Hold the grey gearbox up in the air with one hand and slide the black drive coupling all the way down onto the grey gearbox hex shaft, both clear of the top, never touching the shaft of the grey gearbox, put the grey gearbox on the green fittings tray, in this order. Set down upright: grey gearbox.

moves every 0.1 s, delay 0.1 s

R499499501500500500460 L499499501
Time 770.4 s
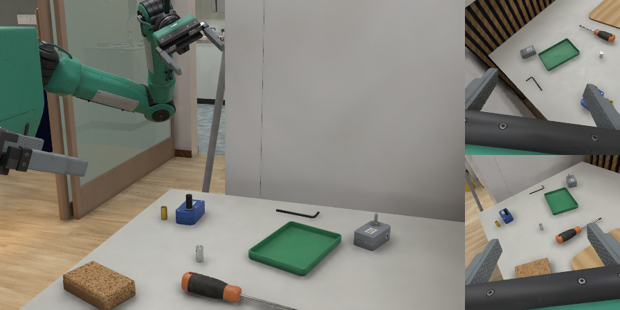C516 R446540398563537568573503431110e349588365 L481521533559549436419543460110e436563629

R500496507 L502504496
R501490516499501501500 L507512489
R502484526497502503500 L513522482499499501500
R504479534496503503500 L517528477
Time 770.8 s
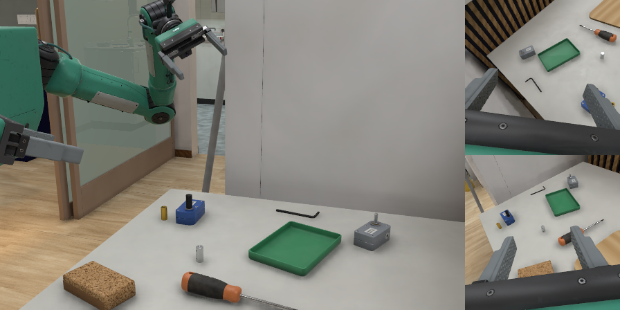C516 R446538402563539567572503431070e350587363 L483524530558549436419543460110e437565627

R505477541496503503500 L520532473499498501500
R505479545497503504500 L521534471499498502500
R505483544497503504500 L520531471499498502500
R505489539497503503500 L518526476499498501500
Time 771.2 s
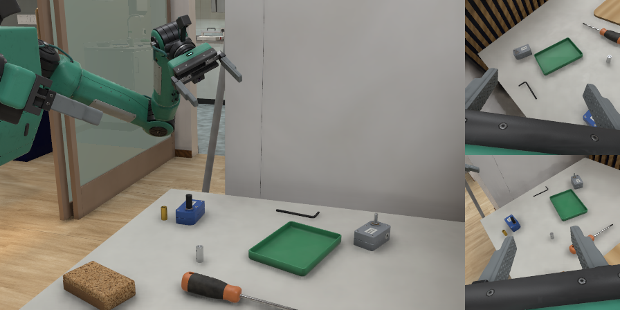C516 R448529420563547562569504427070e355571354 L493539518559550436419540457110e438573619

R505493535497503503500 L517522478498498501500
R506498536497503503500e535481498 L518522476498498502500
R508502540497503503500e555502510 L521523473498497503500
R511507544497503504500e565509517 L525524470498496504500
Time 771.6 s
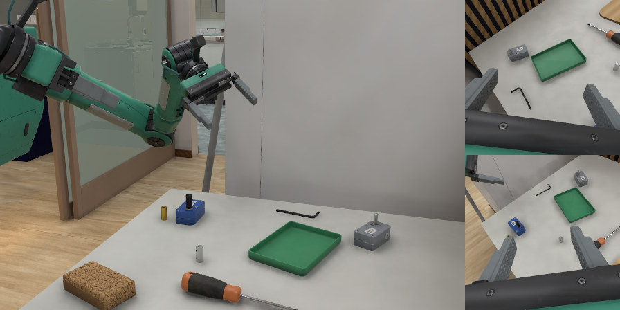C516 R451528435563553556565503424070e364555349 L501549507559550437419537454110e440579610

R512513545497503504500e562508522 L527525469497496504500
R511519546496503504500 L529524467497496504500
R510523544496503504500 L530523468497495505500
R511527542496503504500 L532521467496494506500
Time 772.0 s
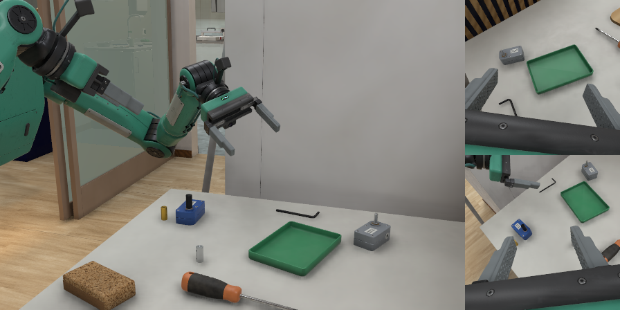C516 R456535454562560550561502421070e391559358 L514561493559552439420530448110e443584596

R511531538497503503500 L534520469496493506500
R511534536497503503500 L537519471496493506500
R510536535497503503500 L539518473495493507500
R510537534497502503500 L542516478495492508500
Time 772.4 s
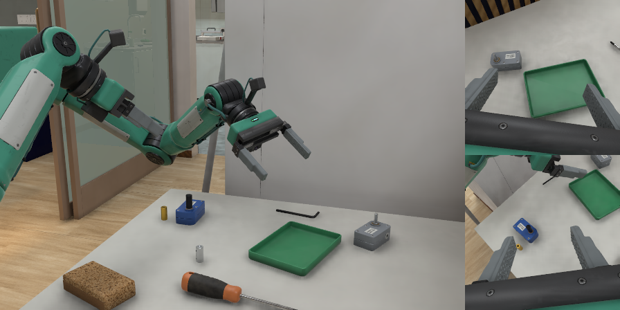C516 R461549471561566544557501418070e407565371 L530570480560554441423519439110e447584580

R509538532497502503500 L546514486495492508500
R509539530498502503500 L548512497495492507500e510484470
R510541529498502503500 L548511510496493506500
R510540526498502502500 L542513516497494505500
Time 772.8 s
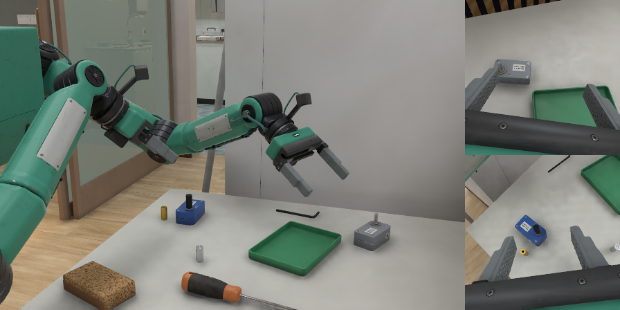C516 R465566484559570540555501416070e415574384 L550577475560558444429505430110e451578565

R510537521 L535518513497496503500
R510532514499500500500 L525522506498497502500
R509525508 L515521500
R506515505 L507514497
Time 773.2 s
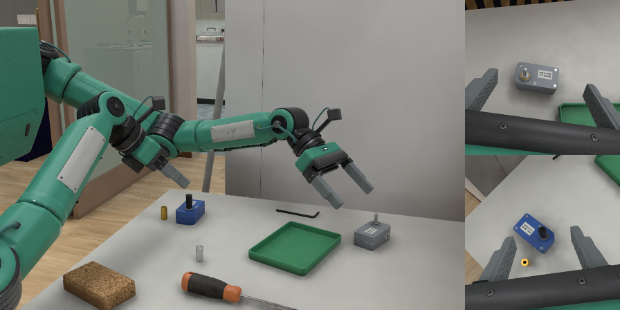C516 R470582492559572537554500416070e415582391 L564586479560559445433500426110e454573560

R501506502 L502506499
R499500501
hold
hold
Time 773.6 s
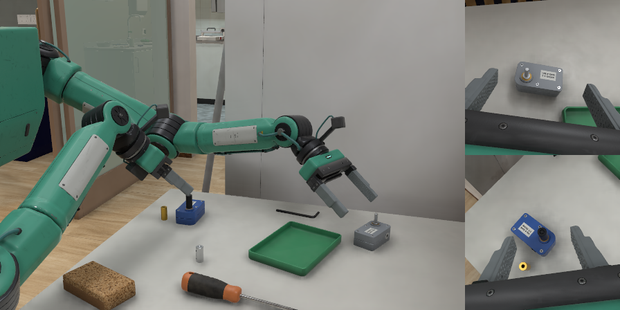C516 R471585493559572537554500416070e414584392 L565589478560559446433500426110e454572557

hold
hold
L498497501
R499498501
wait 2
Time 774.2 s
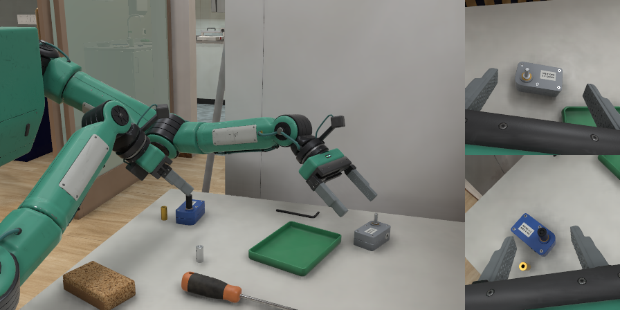C516 R471585493559572537554500416070e414584392 L565589478560559446433500426110e454572558

R499499500
R499500500500500500466 L499499500
R501504502 L502505498
R503509504 L505512496
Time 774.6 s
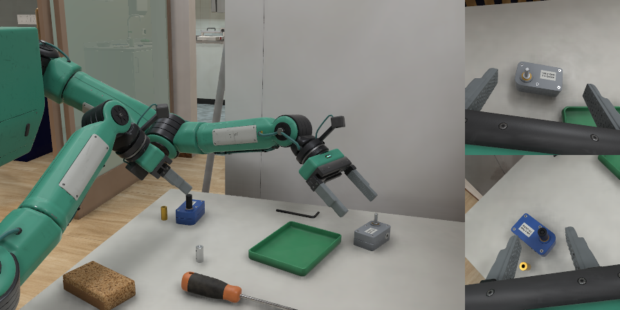C516 R471585493559572537554500416046e414584392 L565589478560559446433500426110e454572558

R505512505 L508518494
R506513505 L509520493
R506512505 L507519493
R505510504 L506516494
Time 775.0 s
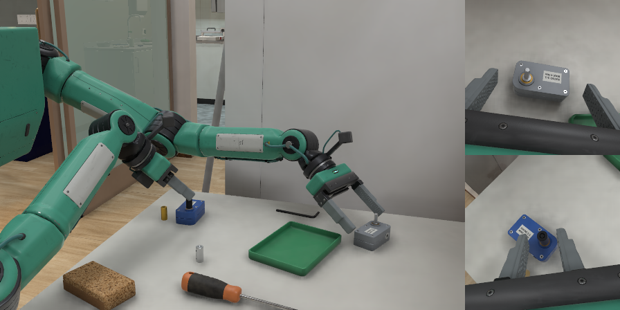C516 R474590495559572537553500416036e413586394 L569598475560559445433500426110e455569552

R503507504 L504512496
R502505503 L502508497
R501503502 L500504499
hold
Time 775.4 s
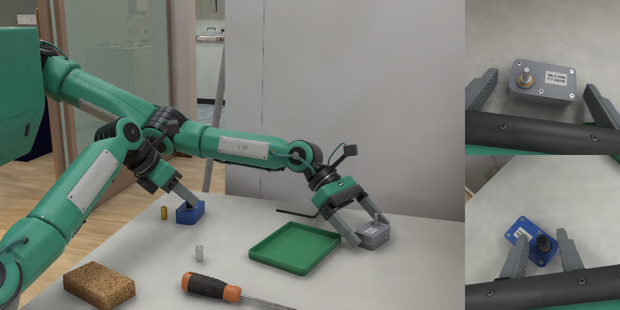C516 R476593496559572537554500416036e413588395 L572603473560559445433500426110e455566546

hold
R499499500500500500464 L498498501500501500460
L498498501501501500460
L498498501500500500460
